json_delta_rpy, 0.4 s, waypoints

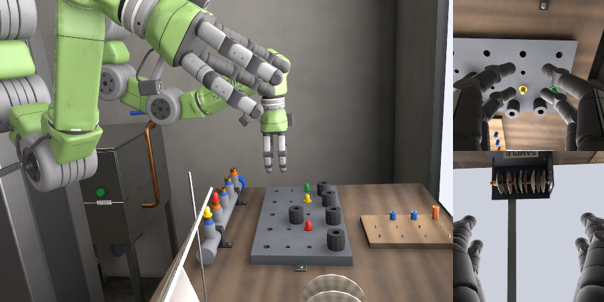R 568 -362 367, 82 0 -57, 0 100 0, 126, tips 18 -74 147, 18 74 147, -18 74 147, -18 -74 147. L 521 155 103, -1 -1 -100, -1 100 -1, 32, tips 18 24 146, 18 -24 147, -18 -24 146, -18 24 146. Base. Camera 613 -794 409, -22 94 -26, 97 20 -10

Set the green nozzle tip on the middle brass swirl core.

{"right": {"position": {"x": 0.2, "y": 0.4, "z": 0.0}, "index": {"index_x": 0.0, "index_y": -0.1, "index_z": 0.0}, "middle": {"middle_x": 0.0, "middle_y": -0.1, "middle_z": 0.0}}, "left": {"position": {"x": 55.8, "y": 63.8, "z": -41.5}, "rotation": {"roll": 0.3, "pitch": -0.5, "yaw": 0.0}, "thumb": {"thumb_x": 0.0, "thumb_y": -0.2, "thumb_z": 0.0}, "index": {"index_x": 0.0, "index_y": -0.4, "index_z": 0.0}, "middle": {"middle_x": 0.0, "middle_y": -0.1, "middle_z": -0.1}, "ring": {"ring_x": 0.0, "ring_y": 0.1, "ring_z": -0.1}}}
